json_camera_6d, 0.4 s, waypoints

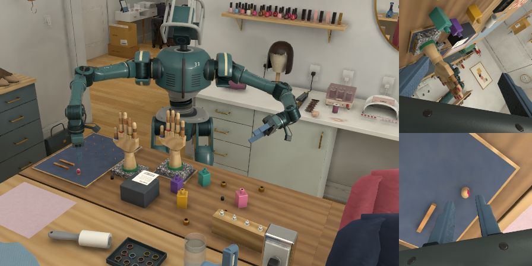R -523 101 1681, -4 89 45, 32 44 -84, 29. L 234 16 1663, -85 49 -20, 5 -30 -95, 100. Base. Camera 960, 3 -89 -45
{"right": {"position": [-0.523, 0.101, 1.681], "rotation": [0.947, -0.109, 0.302, 0.319, 0.437, -0.841], "gripper": 0.029}, "left": {"position": [0.234, 0.016, 1.663], "rotation": [0.528, 0.816, -0.234, 0.049, -0.305, -0.951], "gripper": 0.100}, "base": [0.000, 0.000, 0.000]}

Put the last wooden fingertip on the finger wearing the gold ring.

{"right": {"position": [-0.537, 0.130, 1.694], "rotation": [0.940, -0.127, 0.316, 0.340, 0.429, -0.837], "gripper": 0.029}, "left": {"position": [0.234, 0.016, 1.663], "rotation": [0.528, 0.816, -0.235, 0.049, -0.305, -0.951], "gripper": 0.100}, "base": [0.000, 0.000, 0.000]}
